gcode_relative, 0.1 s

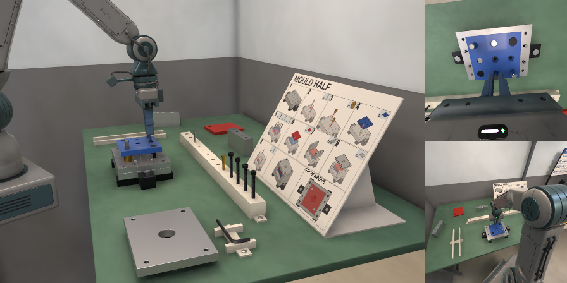R 430 -173 972, 1 -2 -100, 42 91 -1, 11. Base. Camera -189 -1102 1263, 65 70 -29, 73 -68 -3

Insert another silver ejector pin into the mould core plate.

G91 G1 X0.5 Y0.3 Z-4.6 A-0.1 B0.2 C0.0 S0.0
